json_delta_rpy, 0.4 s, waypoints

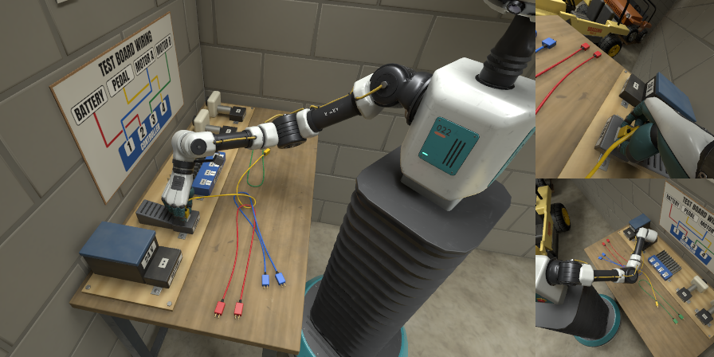R 483 -462 64, -2 -1 -100, 79 62 -2, 10, tips 15 29 124, 15 64 125, 6 44 70, -10 40 64, -21 39 57. Base. Camera 700 128 782, -50 -54 -68, -77 64 6

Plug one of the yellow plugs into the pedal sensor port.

{"arm": {"position": {"x": 0.3, "y": 0.2, "z": 15.3}, "rotation": {"roll": 0.0, "pitch": -0.1, "yaw": 0.0}, "grip": 0.14, "thumb": {"thumb_x": 0.9, "thumb_y": -3.2, "thumb_z": 0.1}, "index": {"index_x": -0.4, "index_y": 4.1, "index_z": 0.0}, "middle": {"middle_x": -0.1, "middle_y": -0.6, "middle_z": 4.5}, "ring": {"ring_x": 0.0, "ring_y": -0.3, "ring_z": 2.7}, "little": {"little_x": -0.1, "little_y": 0.1, "little_z": 2.9}}, "base": {"forward": -0.1, "left": 0.0, "turn_left": 0.0}}
